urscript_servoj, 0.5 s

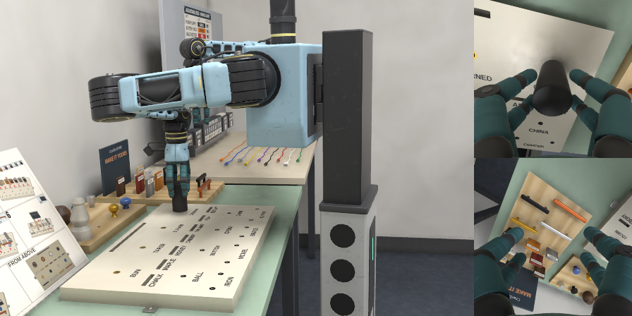R joints 114 63 -102 116 -76 94 100, 417 -245 1056, 0 0 -100, -67 74 0, 70, tips 19 -42 131, 19 44 132, -19 44 132, -19 -44 132. L joints 85 21 -100 112 -99 81 23, 356 7 891, 0 0 -100, 36 -93 0, 37, tips 19 27 131, 19 -26 131, -19 -26 131, -19 27 131. Torso joints 706. Base. Camera -294 1181 1238, 37 -91 -19, -93 -37 -4
servoj([1.9983, 1.0948, -1.7839, 2.0290, -1.3257, 1.6427, 1.7517]) # right
rq_move(94) # right
set_thumb([0.019, -0.042, 0.131]) # right
set_index([0.019, 0.044, 0.132]) # right
set_middle([-0.019, 0.044, 0.132]) # right
set_ring([-0.019, -0.044, 0.132]) # right
servoj([1.4846, 0.3631, -1.7497, 1.9474, -1.7305, 1.4084, 0.4060]) # left
rq_move(171) # left
set_thumb([0.019, 0.027, 0.131]) # left
set_index([0.019, -0.026, 0.131]) # left
set_middle([-0.019, -0.026, 0.131]) # left
set_ring([-0.019, 0.027, 0.131]) # left
set_torso([0.706])
set_base([0.000, 0.000, 0.0000])

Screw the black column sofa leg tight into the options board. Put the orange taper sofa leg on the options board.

servoj([1.9080, 0.9920, -1.7510, 2.0960, -1.3631, 1.5718, 0.7308]) # right
rq_move(157) # right
set_thumb([0.019, -0.028, 0.131]) # right
set_index([0.019, 0.030, 0.131]) # right
set_middle([-0.019, 0.030, 0.131]) # right
set_ring([-0.019, -0.030, 0.131]) # right
servoj([1.5785, 0.4246, -1.6762, 1.9789, -1.6107, 1.4761, 0.4828]) # left
rq_move(164) # left
set_thumb([0.018, 0.028, 0.130]) # left
set_index([0.019, -0.028, 0.131]) # left
set_middle([-0.019, -0.028, 0.131]) # left
set_ring([-0.019, 0.029, 0.131]) # left
set_base([0.000, 0.000, 0.0001])
